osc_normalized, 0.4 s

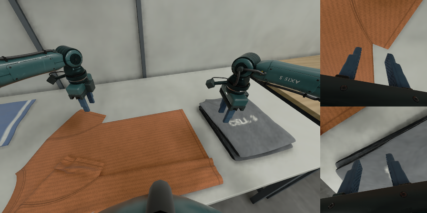R 500 -251 943, -1 1 -100, 100 -1 -1, 44. L 559 303 944, 1 3 -100, 100 -2 0, 44. Base. Head 0 42. Camera 112 0 1337, 74 0 -67, 0 -100 0

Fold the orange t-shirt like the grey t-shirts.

[0.000, 0.000, -0.025, 0.000, 0.000, 0.000, 0.19, 0.001, 0.001, -0.026, 0.000, 0.000, 0.000, 0.21, 0.000, 0.000, 0.000, 0.000, 0.000]
